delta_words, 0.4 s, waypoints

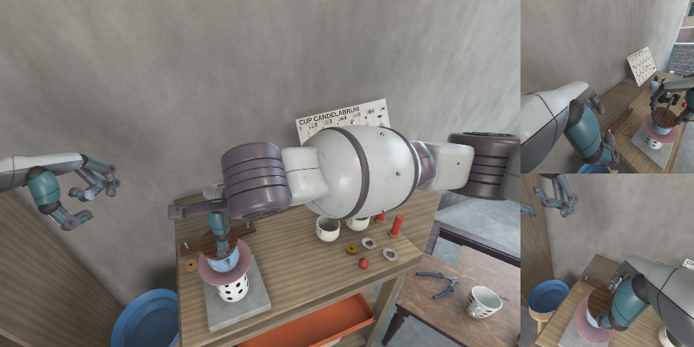R -131 397 328, -23 97 -6, -31 -1 95, 35, tips 21 22 153, 21 98 154, 9 55 79. L -351 305 341, 41 91 -8, -20 1 -98, 29, tips 24 -24 133, 24 -92 135, 9 -54 93. Camera 652, -6 59 80, 100 10 0

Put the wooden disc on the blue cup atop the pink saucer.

R down 11 tipaway 0 close 15t501513498i501487498m500500500 L down 1 tipaway 0 open 1t500500500i500500500m500500500
